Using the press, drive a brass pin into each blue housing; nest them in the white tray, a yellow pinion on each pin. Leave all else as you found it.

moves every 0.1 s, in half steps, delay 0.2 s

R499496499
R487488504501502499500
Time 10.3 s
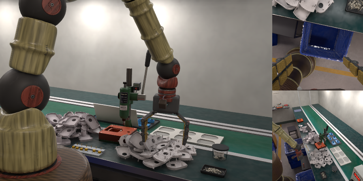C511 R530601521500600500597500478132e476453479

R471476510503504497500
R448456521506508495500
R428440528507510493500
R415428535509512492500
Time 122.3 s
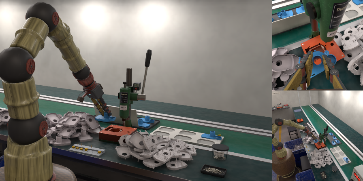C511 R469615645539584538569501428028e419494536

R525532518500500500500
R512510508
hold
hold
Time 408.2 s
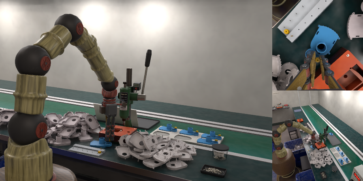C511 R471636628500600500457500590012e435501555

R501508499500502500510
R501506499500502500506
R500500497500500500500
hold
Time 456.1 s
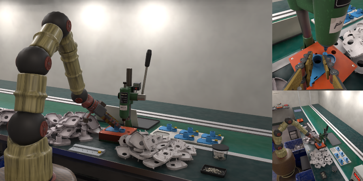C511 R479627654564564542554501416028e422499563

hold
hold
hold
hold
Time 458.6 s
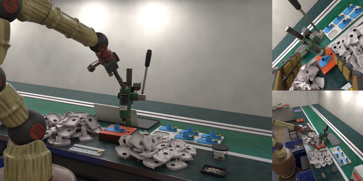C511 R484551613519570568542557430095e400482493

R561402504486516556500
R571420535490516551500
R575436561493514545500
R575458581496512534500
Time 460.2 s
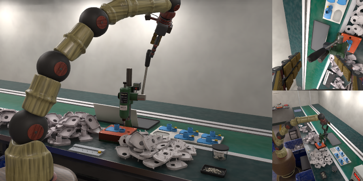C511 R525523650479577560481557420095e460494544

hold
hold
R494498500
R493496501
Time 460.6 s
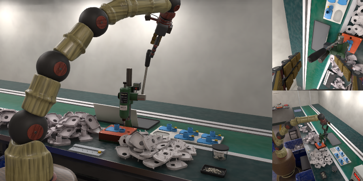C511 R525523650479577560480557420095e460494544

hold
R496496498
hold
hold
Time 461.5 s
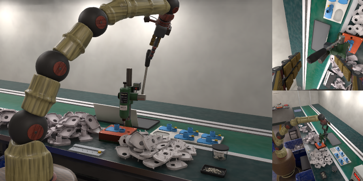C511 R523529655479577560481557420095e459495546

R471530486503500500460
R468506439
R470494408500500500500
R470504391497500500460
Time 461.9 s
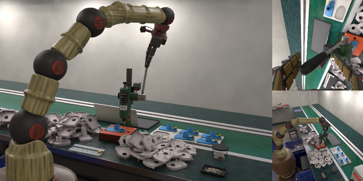C511 R519537656479576561480558421094e454492542

R473520394497500500460
R474536401500498500460
R477544407504498499460
R479548419510498499500
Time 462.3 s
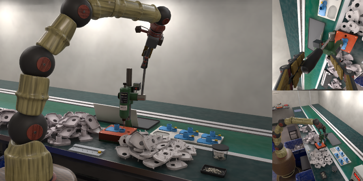C511 R513538636480575562480559422065e443484528

R482544430516500496500
R485540446517500495500
R489534459517500495500
R491530467517498495500
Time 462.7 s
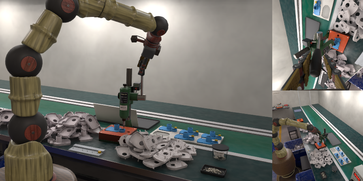C511 R509548620481570569482567428030e434482518

R491530470517500495500
R491530470519500496500
R493532471519500496500
R493534471517498495500
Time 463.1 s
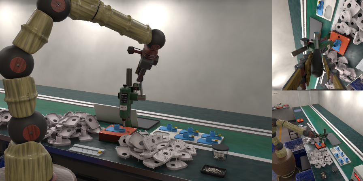C511 R508555614484561578484576437030e430483514

R493536474517500495500
R493538474517500495500
R492540477517500498500
R492542477517498498500
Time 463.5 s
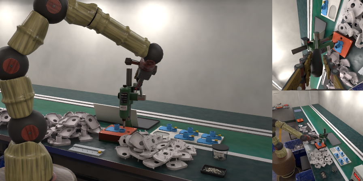C511 R507561609486550585487585448031e429485512

R494546479516498496500
R494548481516500496500
R494548484516500496500
R495550486516500496500
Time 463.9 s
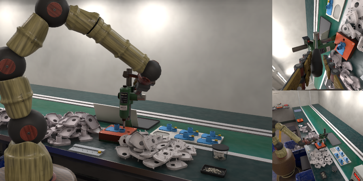C511 R506569606487538592491591461032e432488512

R493552487514498498500
R496550490511498498500
R496544493509498498507
R496534493503500500500
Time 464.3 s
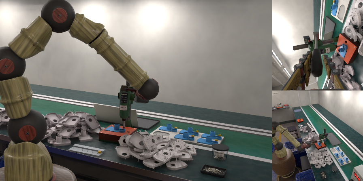C511 R505577603488524596495597476034e439493513

R495532494
R495532494497500503490
R495532494497500503493
hold
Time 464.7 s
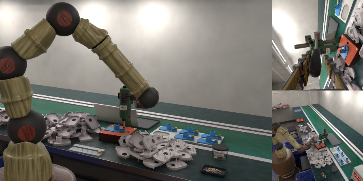C511 R505577603488521597496598478037e440494513

hold
hold
hold
hold
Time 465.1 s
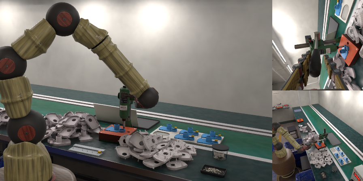C511 R505577603488521597496598478037e440494513

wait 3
R496528496494500503463
R496510498493500504500
R498486504486500505500
R501450516471500507500
R503416530457500510540
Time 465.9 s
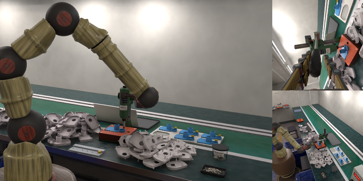C511 R505576603488524596494597475031e438493513

R508402544447498513540
R511400556441498513540
R513408564443500512540
R516416573447502511540
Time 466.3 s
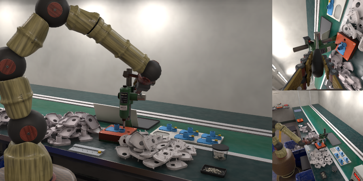C511 R507561610484549586487585449027e431484513

R520422580460502510540
R521430587471500507540
R520442593484500504540
R522452600494500500540
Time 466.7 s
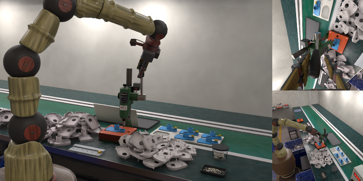C511 R511544628479575563481560422053e440483525

R521468606500500500532
R523482607
R527490597
R530486576
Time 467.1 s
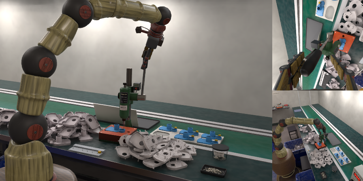C511 R516537649479578559481556419088e452490540

R527462524
R521438475
R513436455
R507456466
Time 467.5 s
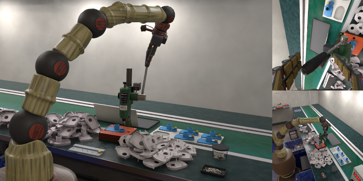C511 R522531656478577559481556420094e459495546

R503484489
R501496501
hold
hold
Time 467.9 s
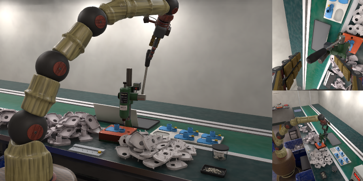C511 R524526652479577560481557420094e460494545

hold
hold
hold
R497498497
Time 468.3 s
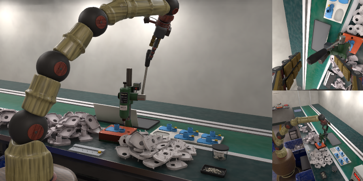C511 R524526652479577560481557420094e459494545

hold
hold
R496496498
hold
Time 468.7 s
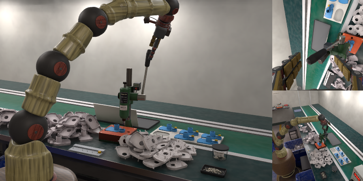C511 R524526652479577560481557420094e459494545

hold
R482490484500500494460
R464484467500498489460
R440480447498496480460
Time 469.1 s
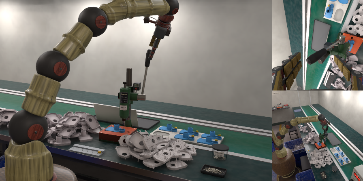C511 R523526651479577560481557420094e458493544

R425490433495494472500
R418512432493492466500
R419534436491490464460
R424558447490490466460
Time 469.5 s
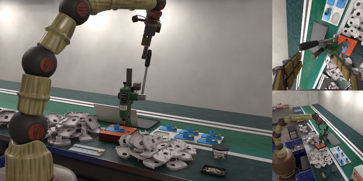C511 R509525639491581559494558419086e438482529

R430572456490490468467
R432578459490490468500
R435580459490490468500
R436582464490488468500
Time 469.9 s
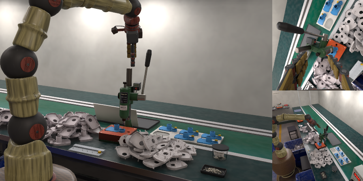C511 R495539630507584554513552416051e421478515

R437586471490488468500
R444592484490488468500
R451596494490490468500
R459600505490490468500
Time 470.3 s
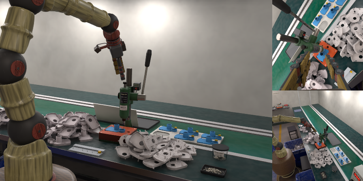C511 R482558625523584549531542414044e411479505

R464600514490490468500
R471600527490490471500
R477598534491490473500
R486596543491492476500
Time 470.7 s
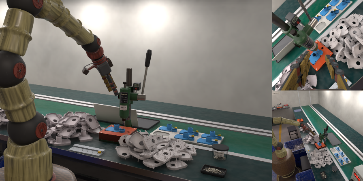C511 R475579628538581545544527414044e412481509

R490594548492494477500
R494592552492494477500
R494592552492494477500
R495586548494496479500
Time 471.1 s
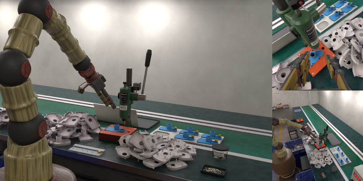C511 R472599638549577542551513415044e416490524

R497574541495498480500
R499552528496498484500
R501532518499498490500
R504512507500498494500
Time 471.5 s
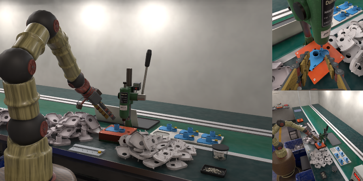C511 R470616648558571539555501416044e416501539

hold
R503496497500500500500
hold
hold
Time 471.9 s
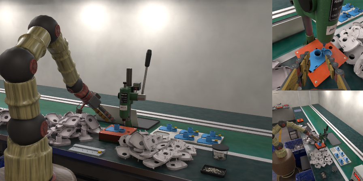C511 R470617649559570539555500417044e416503541

R511510506
R522524512
R532536517
R533536518
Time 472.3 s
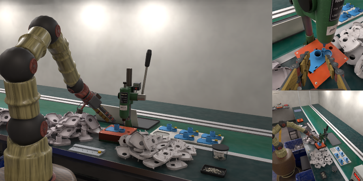C511 R472620650559571539555500416044e417505543

R528530515
R519520509
R510508505
hold
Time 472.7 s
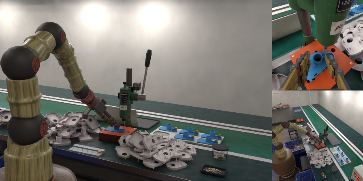C511 R478627654559571539555500416044e420510549

hold
R500496497500498500472
hold
hold
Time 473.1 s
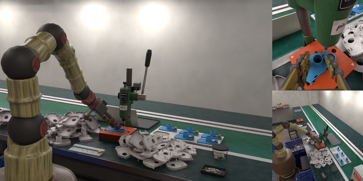C511 R478627654559571539555500417044e420510549

hold
hold
hold
hold
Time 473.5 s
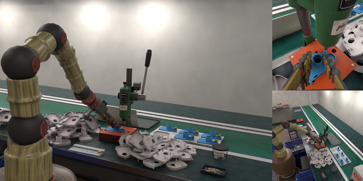C511 R478627654559571539556500417029e420510549

hold
hold
hold
hold
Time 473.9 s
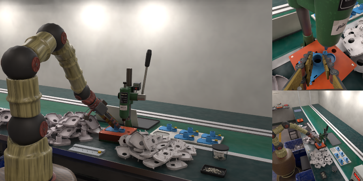C511 R478627654559571539556500417028e420510549

R501496499
R504494499
hold
hold
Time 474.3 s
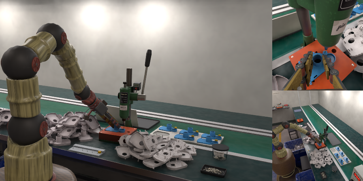C511 R478627654559571539556500417028e420510549

R503496497
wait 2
R504488499499500501500e503502503
R501480499497500503500e501496499
R489474488
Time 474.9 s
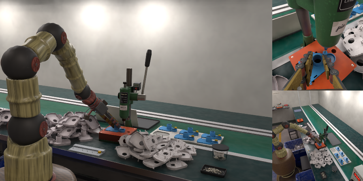C511 R479627654558571539556500417028e420510549

R471476475
R454468456501498499500
R446454441502494496500
R452450425503486497500
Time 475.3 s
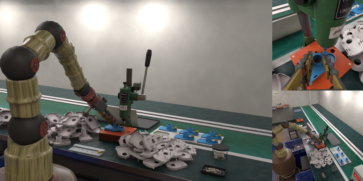C511 R475623651558572539556500417028e418506543

R461460414500482500500
R468490410499480501500
R469524414497482500500
R476558433499486501500
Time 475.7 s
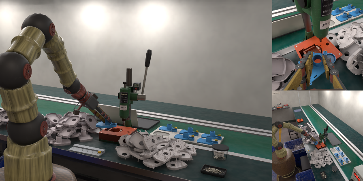C511 R464614634554570547566500424028e413501522

R483570455500490500500
R494572479
R498564491
R500546497e503526521
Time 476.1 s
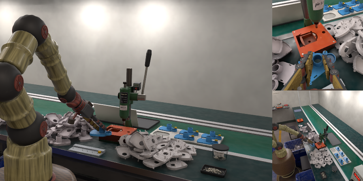C511 R461626625551570550571499429028e412508515

R500528497e504512519
R500510497e504502513
hold
hold
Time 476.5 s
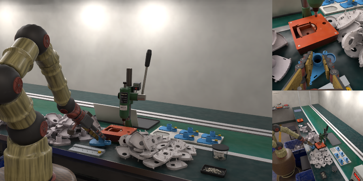C511 R461635624550570550571499429028e413512518

hold
hold
R501496499500500500511
hold
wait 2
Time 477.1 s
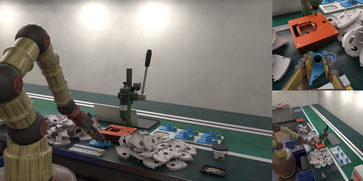C511 R461635624550570550571499429028e413512518

hold
R500498497
hold
hold
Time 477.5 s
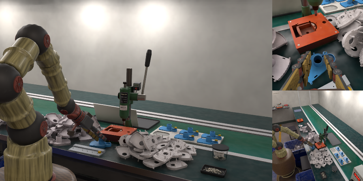C511 R461635624550570550571499429039e413512518

hold
R492480488
R483464472499500501479
R481458444490504501500
R489466417480508502500
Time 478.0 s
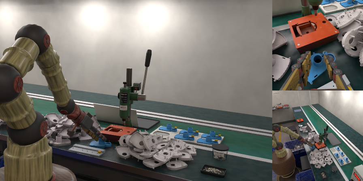C511 R459634623550570550571499430039e412509515

R497482397470514503500
R505496384464518506500
R508502376460520507500
R509502374460520507500
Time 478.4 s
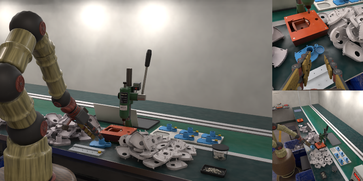C511 R457628603552579534566489426030e411497511

R508500373460522507500
R509502380461522511500
R508506417467510523500
R507512466476494536500
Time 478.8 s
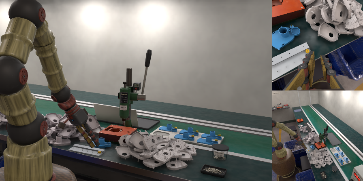C511 R458629582550586509558474423018e412488510

R507512534493480539500
R508512585511470536500
R510510605520468528500
R515506595523472519500
